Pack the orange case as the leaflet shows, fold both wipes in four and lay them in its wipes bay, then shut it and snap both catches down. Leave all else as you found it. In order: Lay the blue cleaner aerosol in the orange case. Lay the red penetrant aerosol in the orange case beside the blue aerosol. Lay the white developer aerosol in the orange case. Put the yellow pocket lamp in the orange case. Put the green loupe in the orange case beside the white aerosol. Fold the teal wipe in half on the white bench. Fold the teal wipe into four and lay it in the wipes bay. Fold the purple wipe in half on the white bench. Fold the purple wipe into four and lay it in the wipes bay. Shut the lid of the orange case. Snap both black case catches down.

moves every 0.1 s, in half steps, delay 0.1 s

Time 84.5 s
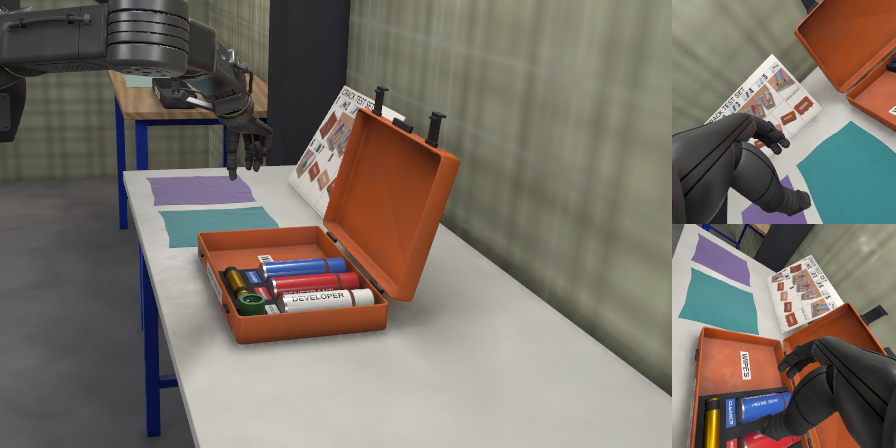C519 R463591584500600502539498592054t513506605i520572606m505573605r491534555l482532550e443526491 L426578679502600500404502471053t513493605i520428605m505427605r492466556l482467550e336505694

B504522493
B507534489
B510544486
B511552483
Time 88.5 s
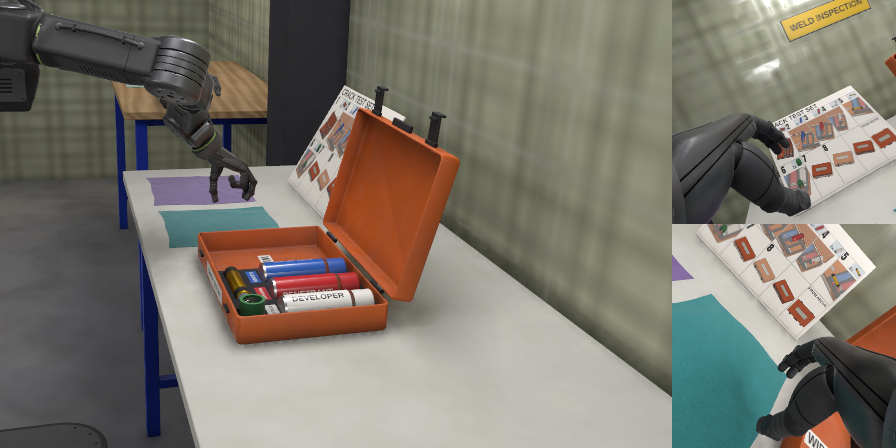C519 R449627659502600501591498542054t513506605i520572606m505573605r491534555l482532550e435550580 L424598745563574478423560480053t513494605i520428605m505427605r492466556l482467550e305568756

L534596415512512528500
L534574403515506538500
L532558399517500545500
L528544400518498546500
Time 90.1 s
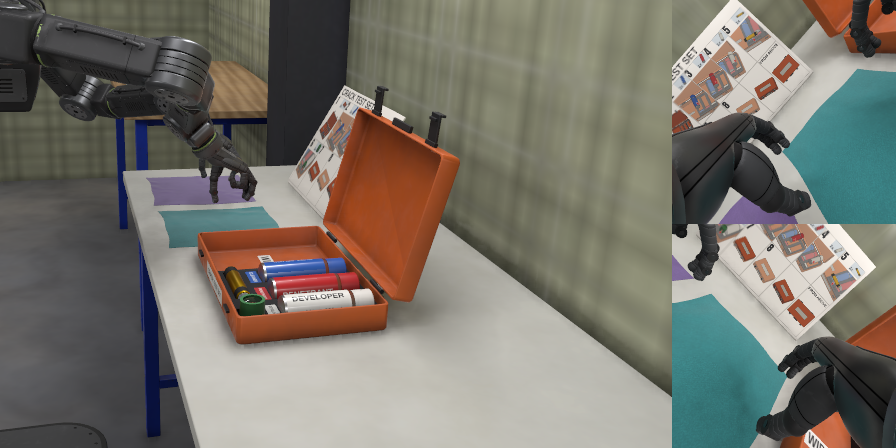C519 R449627658502600501591498542054t513506605i520572606m505573605r491534555l482532550e435550580 L436627703502600500401502487053t513494605i520428605m505427605r492466556l482467550e348593740

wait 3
R499500498
hold
hold
R499522496e499510506 L499524498
R498548494e497526510 L499548496
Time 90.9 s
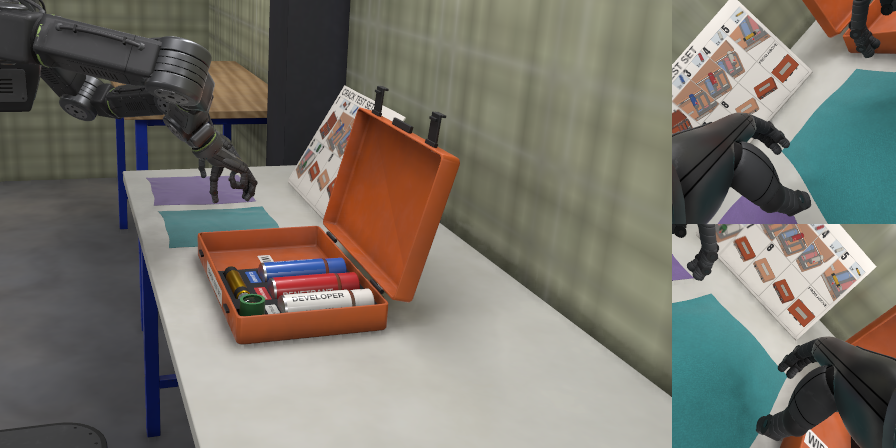C519 R449627658502600501591498542054t513506605i520572606m505573605r491534555l482532550e435550580 L436627703502600500401502487053t513494605i520428605m505427605r492466556l482467550e348592740

R497572492e494542512 L497572492
R496582491499500498500e490552514 L496580491
R496578491e489548512 L496578491
R497568492e489542512 L497568492
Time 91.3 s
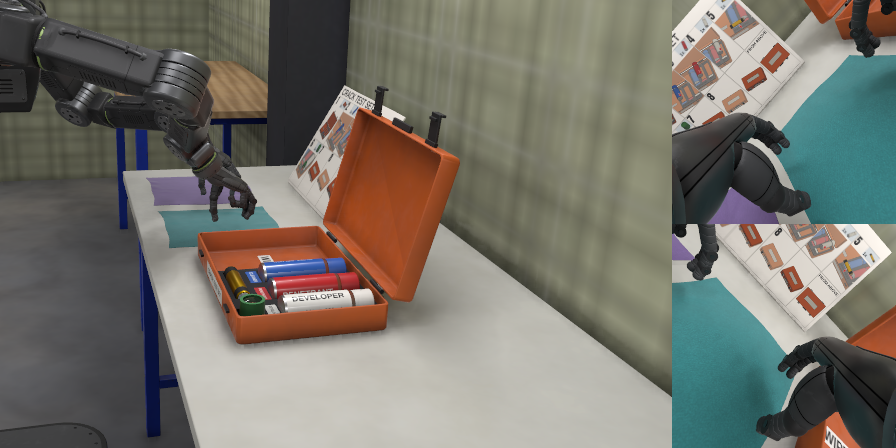C519 R449639657502600501591498542054t513506605i520572606m505573605r491534555l482532550e434556582 L436639702502600500401502487053t513494605i520428605m505427605r492466556l482467550e346595737

R497556495 L498556497
R498544497 L499544498
R499528498 L497528500
hold
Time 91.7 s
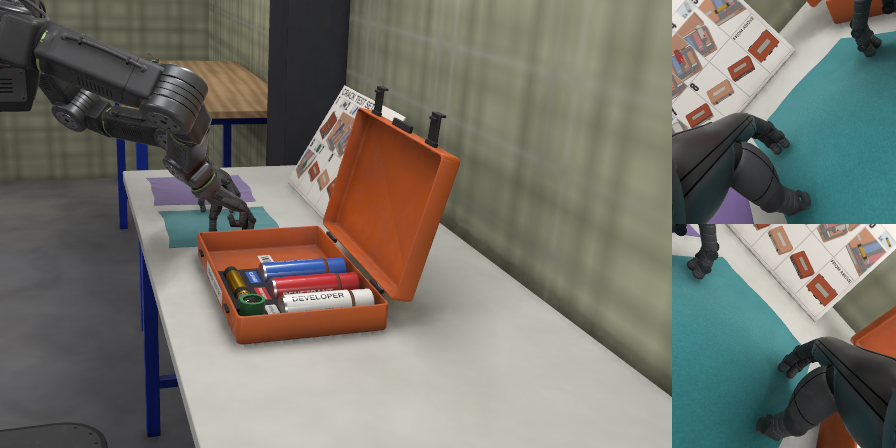C519 R449648657502600501591498542054t513505604i520572606m505573605r491534555l482532550e433563584 L436648701502600500401502487054t513494604i520428605m505427605r492466556l482467550e345598734

Rt500501500
Lt500501500
Lt500502500
hold
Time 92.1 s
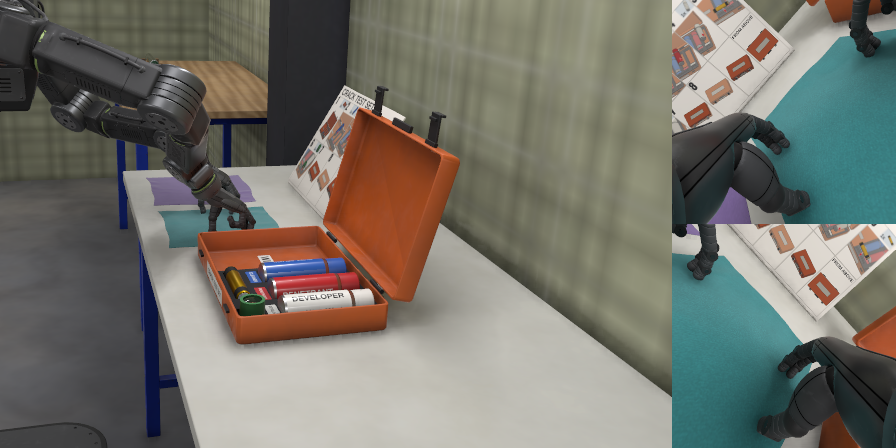C519 R449648657501600500591499542054t512506604i520572606m505573605r491534555l482532550e433563584 L436648701502600500401502487053t512493604i520428605m505427605r492466556l482467550e345598734

Rt500506500i500496500m500495500 Lt500495500i500504500m500505500
hold
Rm500495500 Li500504500m500505500
Ri500496500m500495500 Lt500494500i500505500m500505500
Rt500506500i500495500m500495500 Li500505500m500505500
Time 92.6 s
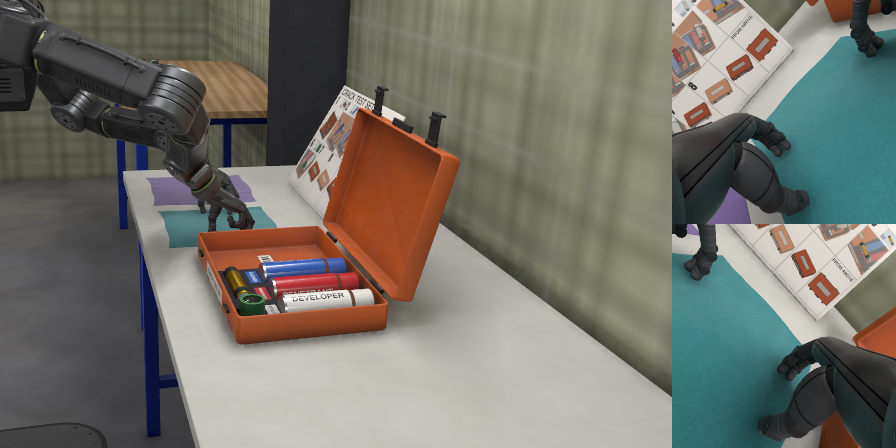C519 R448648657501600501591499542049t512506604i520569606m505568605r491534555l482532550e433563584 L436648701502600500401502487048t512492604i520432605m505432605r492466556l482467550e346598734

Ri500495500m500495500 Li500505500m500505500
Ri500494500m500495500 Lt501495500i500505500m500505500
Rt501506501i500494500m500495500 L500506500t501495500i500505500m500505500
Ri499494500m500495500 Lt501495500i500506500m500505500
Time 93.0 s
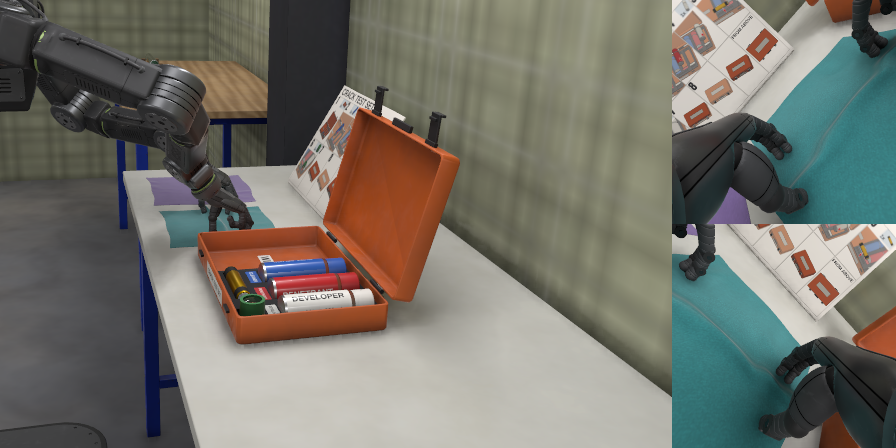C519 R449648657502600501591498542042t512508604i521564606m505562605r491534555l482532550e433563584 L436648701502600500401502487039t512490604i520438606m505438605r492466556l482467550e346598734

Ri499493500m500495500 Lt500495500i500506500m500505500
Rt501506500i499493500m500495500 Lt500495501i500506500m500505500
Ri500493500m500495500 Lt500495501i500506500m500505500
Ri500493500m500495500 Lt501495500i500506500m500505500
